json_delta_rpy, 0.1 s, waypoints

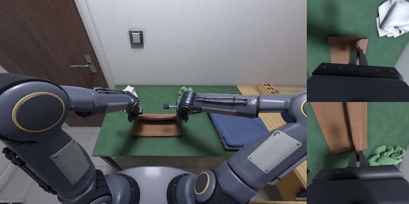R 431 -150 896, 31 0 -95, 95 0 31, 9. L 433 101 895, 31 0 -95, 95 -1 31, 7. Base. Head 0 49. Camera 51 -1 1461, 66 0 -75, 0 -100 0

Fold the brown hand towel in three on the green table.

{"right": {"position": {"x": -18.8, "y": -0.5, "z": -18.8}, "rotation": {"roll": 0.0, "pitch": 2.9, "yaw": 0.0}, "grip": 0.05}, "left": {"position": {"x": -18.5, "y": 0.2, "z": -19.0}, "rotation": {"roll": 0.0, "pitch": 1.4, "yaw": -0.1}, "grip": 0.07}, "base": {"forward": -0.2, "left": 0.0, "turn_left": 0.0}, "head": {"pan": -0.4, "tilt": 0.0}}
